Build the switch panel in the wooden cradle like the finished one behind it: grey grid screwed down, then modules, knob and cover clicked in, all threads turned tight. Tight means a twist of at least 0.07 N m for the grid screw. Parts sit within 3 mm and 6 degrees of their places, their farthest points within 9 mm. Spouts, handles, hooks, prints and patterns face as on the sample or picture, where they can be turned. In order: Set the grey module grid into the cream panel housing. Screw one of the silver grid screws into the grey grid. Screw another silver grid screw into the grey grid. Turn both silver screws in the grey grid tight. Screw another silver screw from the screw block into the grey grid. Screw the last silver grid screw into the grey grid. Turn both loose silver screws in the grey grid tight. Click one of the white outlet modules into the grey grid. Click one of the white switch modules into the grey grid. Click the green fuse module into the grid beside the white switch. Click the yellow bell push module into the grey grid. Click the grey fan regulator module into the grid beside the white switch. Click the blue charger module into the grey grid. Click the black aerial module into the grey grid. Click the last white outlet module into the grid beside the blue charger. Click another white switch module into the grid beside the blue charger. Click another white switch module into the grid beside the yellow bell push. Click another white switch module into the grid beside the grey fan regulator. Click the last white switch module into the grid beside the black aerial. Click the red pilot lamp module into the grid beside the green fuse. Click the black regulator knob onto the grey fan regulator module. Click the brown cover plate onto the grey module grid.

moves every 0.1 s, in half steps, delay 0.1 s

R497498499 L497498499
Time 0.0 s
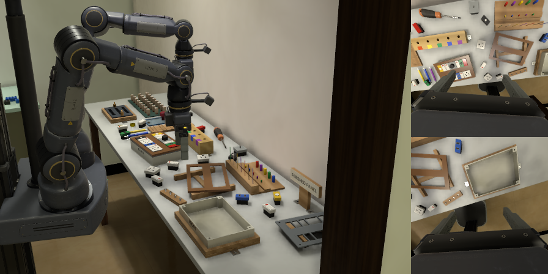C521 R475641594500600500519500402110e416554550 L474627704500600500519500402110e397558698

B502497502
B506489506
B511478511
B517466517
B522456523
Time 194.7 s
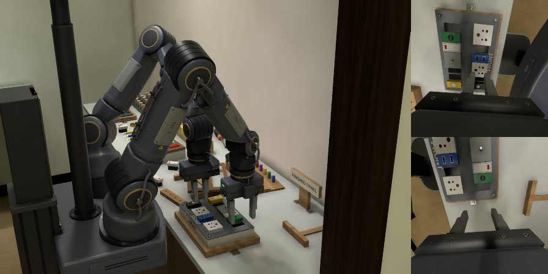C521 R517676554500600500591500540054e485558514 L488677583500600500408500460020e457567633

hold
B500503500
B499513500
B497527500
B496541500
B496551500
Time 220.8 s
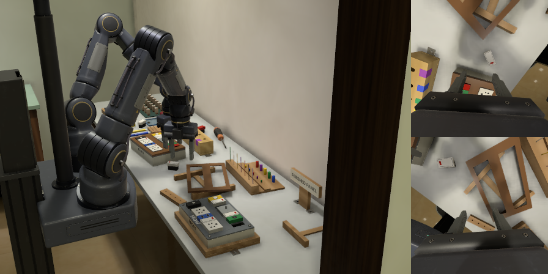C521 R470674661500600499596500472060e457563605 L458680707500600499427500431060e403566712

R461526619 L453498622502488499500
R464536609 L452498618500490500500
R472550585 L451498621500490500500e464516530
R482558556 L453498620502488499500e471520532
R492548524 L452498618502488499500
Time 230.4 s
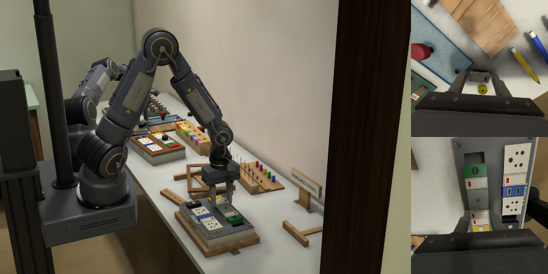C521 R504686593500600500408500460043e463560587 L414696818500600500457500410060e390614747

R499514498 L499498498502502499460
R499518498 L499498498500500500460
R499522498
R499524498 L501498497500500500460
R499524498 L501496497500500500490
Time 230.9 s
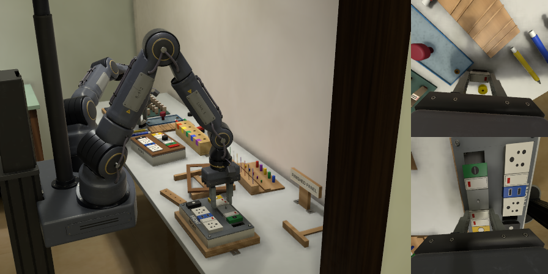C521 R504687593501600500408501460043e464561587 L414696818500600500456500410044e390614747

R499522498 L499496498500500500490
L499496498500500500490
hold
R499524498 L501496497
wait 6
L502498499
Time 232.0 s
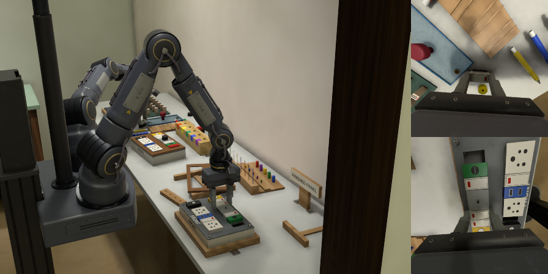C521 R504688593500600500408500460043e465562587 L414696818500600500456500410043e390614747

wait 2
L501496497
hold
R499522498
R499512498
R499502498500500500511
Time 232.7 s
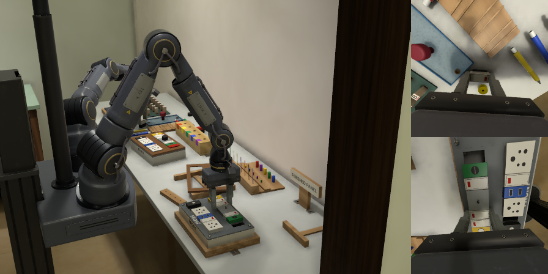C521 R504688593500600500408500460043e465562587 L415696818500600500456500410043e390614747

R497500499
hold
hold
hold
hold
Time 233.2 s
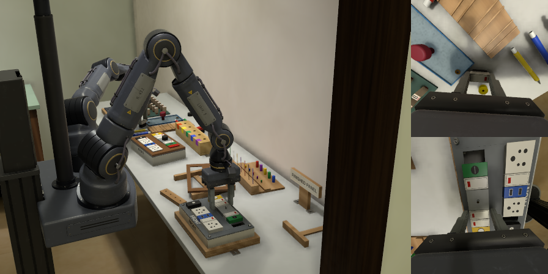C521 R504688593500600500409500460054e464561587 L415696819500600500456500410043e390614747

R501498497 L499496498
R501488497 L499486498
R501472497500498500500 L500470494500498500500
R511452490499492498500 L504442482500488500500
R527442481500484500500 L508424465500478500500
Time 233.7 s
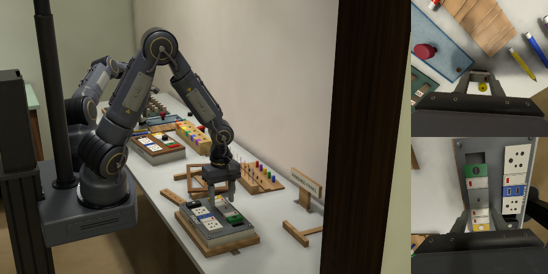C521 R504684593500600500409500459054e462560586 L415692818500600500457500410043e390612747

R557448464500476500500 L519422431502470499500
R582466451500474500500 L526440403500466500500
R596484441500472500500 L532458386498464501500e488400445
R598494442500472500500 L534472379498464501500e492414443
R586502449500476500500 L535482374498464501500
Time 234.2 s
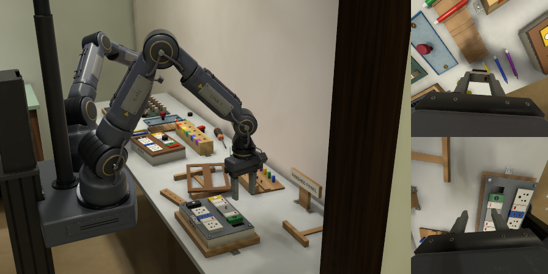C521 R523674582500600500420500439054e464560578 L421676797500600500485500401043e387586736

R568506458500480500500 L535488374500464500500
R543512473500486500500 L535496376498464501500
R524514485502492499500 L536498374498464501500
L535498376498464501500
R501502497499500498500 L535498374500464500500
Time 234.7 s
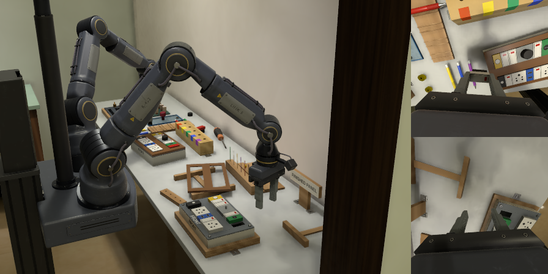C521 R536676575499600501429500429054e475568575 L431674764500600500518500402043e387569721

L535500374500464500500
L533500377500464500500
L534498379497462499500
L534498379497462499500
L536500378500464500500
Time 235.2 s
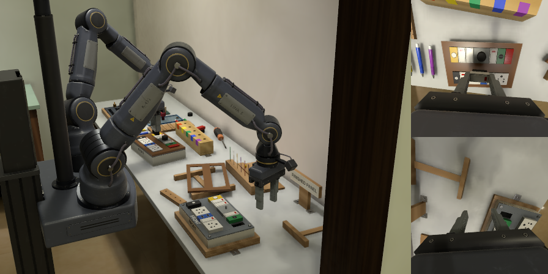C521 R537676575500600500429500429054e475568576 L441674732500600500549500413043e390561710

L535500376500464500500
L536500378500462500500
L534500379500462500500
L536500378497464499500e542498474
L535498376497464499500e546500470
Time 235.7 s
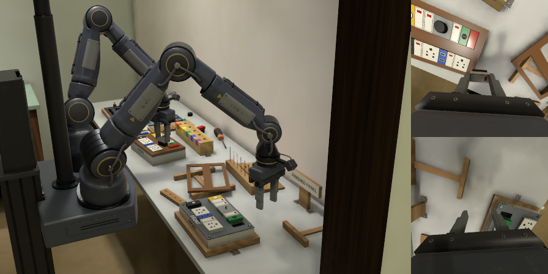C521 R537676575500600500429500429054e475568576 L451674700500600501575501433043e397558701

L534498379499464498500
L535500376500462500500
L536500378500462500500
L534500379499464498500
L534498379499464498500
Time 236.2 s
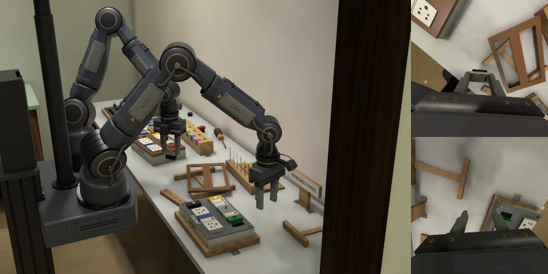C521 R537676574500600500429500429054e475568576 L461674667500600501592501461043e411558689

L534498379497462499500
L536498378497462499500
L535500381499464498500
L534500379500464500500e540522419
L535500381500464500500e537526420
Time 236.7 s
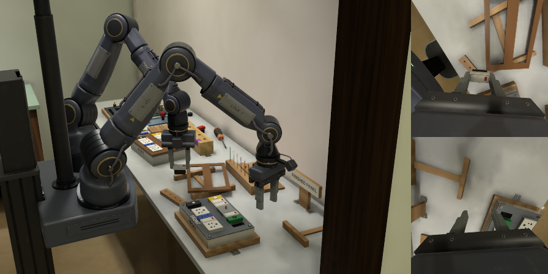C521 R537676574500600500429500429054e475568576 L471675635500600501600500494043e424560668

L536498378499464498500e531530416
L535498381499466498500
L533498381497464499500
L532500386497466499500
L527508405499470498500
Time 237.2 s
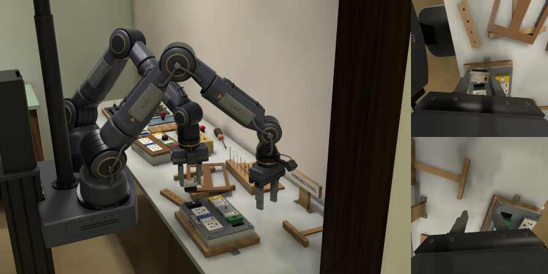C521 R537676574500600500429500429054e475568576 L481674603500600500596500526043e432569646

L521516424499476498500
L510522462499486498500
L501522487
L498514501
L499504503
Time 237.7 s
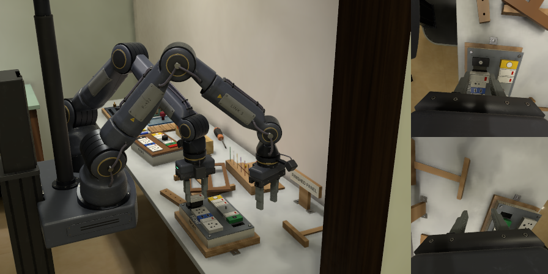C521 R537676574500600500429500429054e475568576 L484679590500600500592500540043e435577632

hold
hold
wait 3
R497498503 L495500504
hold
R497498503
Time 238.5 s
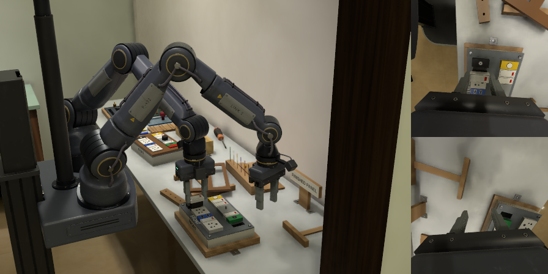C521 R537676575500600500429500429054e475568576 L484680590500600500592500540043e435577633

hold
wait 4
L497502503
L497506503500498500500
L497512503
L498514501
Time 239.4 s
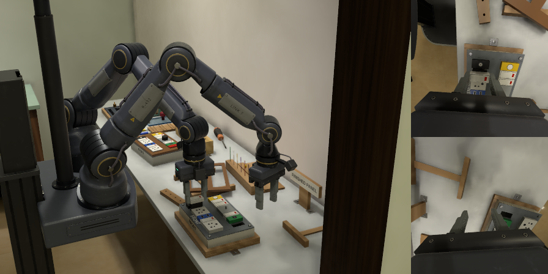C521 R537677575500600500429500429054e475568576 L484681591500600500591500541043e435577633

L498516501
L498516501
L496516501
L498514501
L498510501
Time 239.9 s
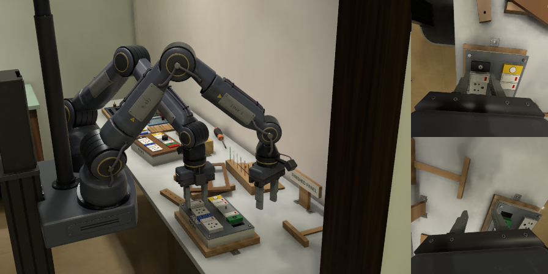C521 R537676575500600500429500429054e475568576 L484685591500600500591500541043e436579631

R498498501
hold
hold
L498510501
L498516501
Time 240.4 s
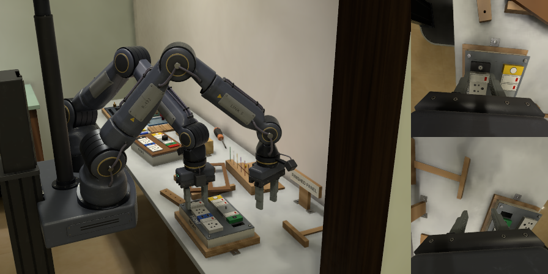C521 R537676575500600500429500429054e475568576 L484686591500600500591500541043e436580631

L496522501
L496526501
L496528501
L496532501
hold
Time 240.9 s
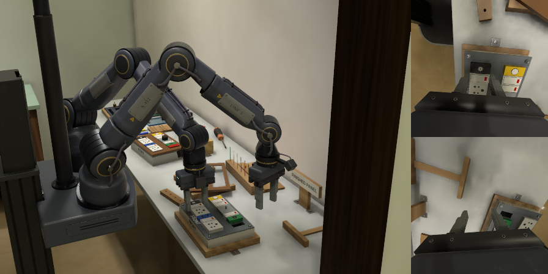C521 R536676575500600500429500429054e476568576 L484688591500600500591500541043e437581631

R498498501 L496528501
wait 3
L496514501
L496504501500500500511
L496502501
hold
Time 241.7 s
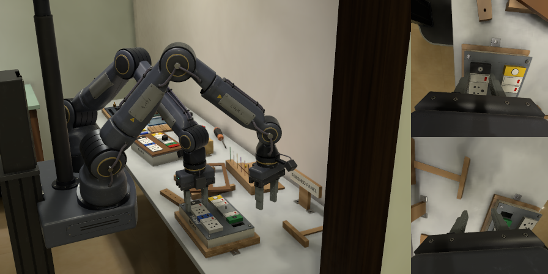C521 R537677575500600500429500429054e475569576 L484688591500600500591500541043e437581631

hold
hold
hold
R498496501 L497496499
R498486501 L497486499e503498508
R498474501 L498474501
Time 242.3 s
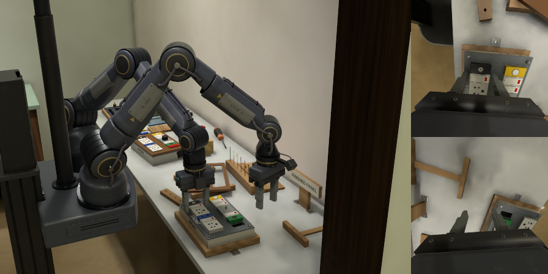C521 R537676575500600500429500429054e475568576 L484688591500600500591500541054e437581630

R496468501 L499460503
R496470501 L498450501
R498482501 L498456501
L498470501
L498486501
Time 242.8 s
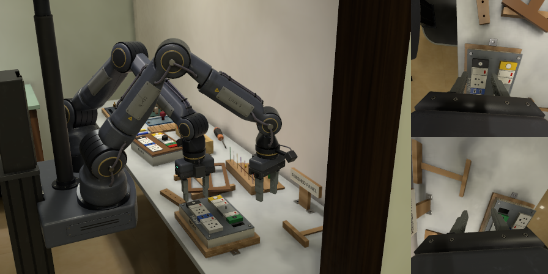C521 R536670575500600500429500429054e472566575 L484678591500600500591500541054e434577633

hold
L496498501
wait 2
B501504500
B502513500
B503523500
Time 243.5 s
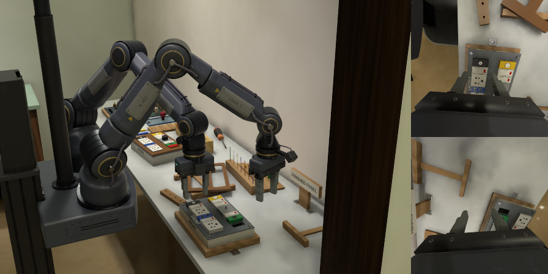C521 R536670575500600500429500429054e472566575 L484677591500600500591500541054e434576634

B504532500
B505540500
R497498499 B506547499
B507555499
B508561500
